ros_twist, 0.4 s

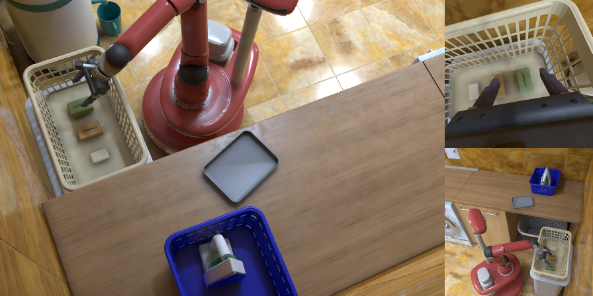R 385 -286 766, 41 -48 -77, -72 -69 5, 84. Camera 1032 299 2496, -35 -4 -94, -36 93 10

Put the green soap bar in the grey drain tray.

twist: {linear: {x: 0.001, y: -0.035, z: -0.148}, angular: {x: 0.39, y: 0.25, z: 0.01}}
gripper: {position: 0.084}
